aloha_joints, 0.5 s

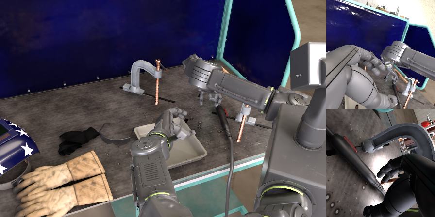R joints 95 6 119 70 -142 -77 90, 394 -520 1016, -6 26 -96, -90 -43 -6, 52, tips 13 7 104, 20 72 105, 6 72 105, -8 34 55, -18 33 49. L joints 144 50 -137 129 -145 -29 -47, 349 11 1331, -51 -73 -46, -71 66 -26, 45, tips 13 -10 105, 20 -68 106, 5 -68 105, -8 -33 56, -18 -33 50. Torso joints 842. Camera 180 677 1913, 26 -74 -62, -93 -37 5
[2.517, 0.880, -2.392, 2.245, -2.539, -0.498, -0.823, 0.56, 0.013, -0.010, 0.105, 0.020, -0.068, 0.106, 0.005, -0.068, 0.105, -0.008, -0.033, 0.056, -0.018, -0.033, 0.050, 1.659, 0.111, 2.075, 1.223, -2.482, -1.342, 1.569, 0.65, 0.013, 0.007, 0.104, 0.020, 0.072, 0.105, 0.006, 0.072, 0.105, -0.008, 0.034, 0.055, -0.018, 0.033, 0.049, 0.842]

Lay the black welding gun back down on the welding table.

[2.516, 0.881, -2.392, 2.245, -2.539, -0.498, -0.823, 0.57, 0.013, -0.010, 0.105, 0.020, -0.068, 0.106, 0.005, -0.068, 0.105, -0.008, -0.033, 0.056, -0.017, -0.033, 0.049, 1.664, 0.104, 2.071, 1.209, -2.489, -1.364, 1.580, 0.65, 0.012, 0.006, 0.105, 0.019, 0.072, 0.106, 0.006, 0.072, 0.105, -0.008, 0.034, 0.055, -0.018, 0.033, 0.049, 0.843]
